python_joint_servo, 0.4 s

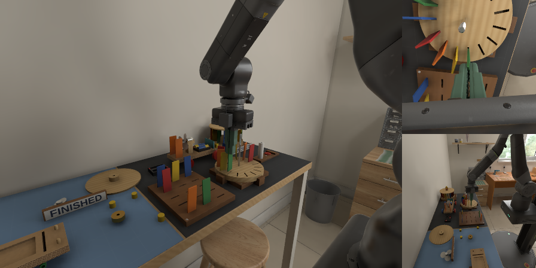R joints 2 34 101 0 45 75, 476 -82 907, 0 0 -100, -97 -22 0, 2. Torso joints 458. Base. Camera 93 339 1117, 75 -60 -28, -63 -78 0
arm.servo_j([0.040, 0.596, 1.765, 0.000, 0.778, 1.304])
arm.gripper.move(0.002)
torso.move(0.458)
base.move(0.000, 0.000, 0.000)

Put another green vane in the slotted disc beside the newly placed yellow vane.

arm.servo_j([0.037, 0.613, 1.768, 0.000, 0.758, 1.308])
arm.gripper.move(0.000)
